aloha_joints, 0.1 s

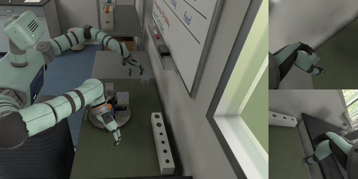R joints 126 82 -104 119 -140 113 -103, 514 -307 200, 0 0 -100, 58 -81 0, 60, tips 12 3 105, 17 75 105, 3 75 105. L joints 102 67 -84 94 88 -78 90, 650 240 141, -1 -1 -100, -98 -20 1, 63, tips 13 -2 105, 18 -77 105, 3 -77 105. Torso joints 156. Base. Camera 547 -781 801, 8 79 -61, 100 -7 4
[1.773, 1.176, -1.460, 1.632, 1.542, -1.353, 1.579, 0.78, 0.013, -0.002, 0.105, 0.018, -0.077, 0.105, 0.003, -0.077, 0.105, 2.205, 1.437, -1.808, 2.084, -2.446, 1.966, -1.790, 0.74, 0.012, 0.003, 0.105, 0.017, 0.075, 0.105, 0.003, 0.075, 0.105, 0.156, 0.000, 0.000, 0.000]

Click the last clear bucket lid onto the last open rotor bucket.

[1.714, 1.134, -1.449, 1.454, 1.507, -1.267, 1.455, 0.78, 0.013, -0.001, 0.104, 0.018, -0.077, 0.105, 0.003, -0.077, 0.105, 2.205, 1.436, -1.808, 2.084, -2.446, 1.966, -1.790, 0.74, 0.012, 0.003, 0.105, 0.017, 0.075, 0.105, 0.003, 0.075, 0.105, 0.156, 0.000, 0.000, 0.000]
